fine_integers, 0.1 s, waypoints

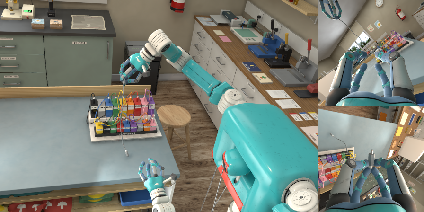R 507 -357 470, 58 -10 -81, 60 -61 51, 9, tips 0 -14 122, 15 0 122, 0 8 119, -10 0 120. L 416 -152 183, 8 -96 25, -100 -8 1, 31, tips 0 22 123, 22 0 123, 0 -22 123, -22 0 123. Base. Camera 710 752 1123, -26 -78 -56, -97 23 12
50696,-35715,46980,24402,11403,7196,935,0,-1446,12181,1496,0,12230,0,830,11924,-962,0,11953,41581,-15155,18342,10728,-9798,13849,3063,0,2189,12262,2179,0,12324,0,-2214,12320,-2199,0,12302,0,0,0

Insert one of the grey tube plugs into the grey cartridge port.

50384,-37171,46497,24499,11430,7212,0,0,-594,11774,-22,0,11444,0,66,11517,-94,0,11473,41515,-15189,18361,10755,-9807,13932,3062,0,2198,12261,2137,0,12316,0,-2236,12296,-2150,0,12296,-17,-1,1
